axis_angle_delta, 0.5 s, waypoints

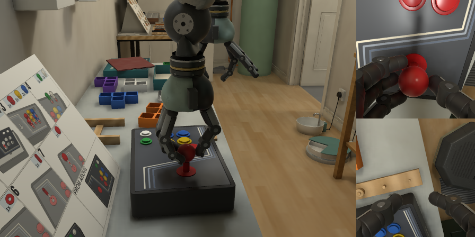R 474 -42 165, -1 1 -100, -95 -32 0, 29, tips 0 -24 145, 23 103 129, 0 23 146, -23 102 130. L 411 261 103, -1 0 -100, -82 -58 0, 33, tips 0 23 145, 23 -18 145, 0 -27 147, -23 -16 145. Base. Camera 172 779 404, 41 -83 -38, -90 -44 -1

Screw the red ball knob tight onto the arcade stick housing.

right position: 0.0 0.0 0.0; gripper: 2.9; thumb: 0.0 0.0 0.0; index: 0.0 0.0 0.0; middle: 0.0 0.0 0.0; ring: 0.0 -0.1 0.0
left position: 0.2 0.0 0.0; rotation: -0.01 0.00 1.00 60.3; gripper: 5.1; thumb: 0.0 1.1 0.0; index: 0.0 -1.3 0.1; middle: 0.0 -0.7 0.0; ring: 0.0 -1.4 0.1
base: 0.0 0.0 0.0
